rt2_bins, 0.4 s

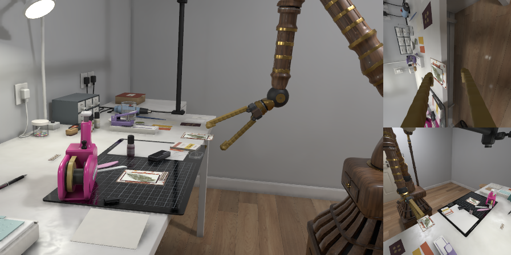R 744 -101 757, 80 15 -59, -58 -13 -81, 99. Camera 625 1503 1160, 14 -96 -22, -99 -15 5

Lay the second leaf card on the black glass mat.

0 132 130 134 141 78 141 147
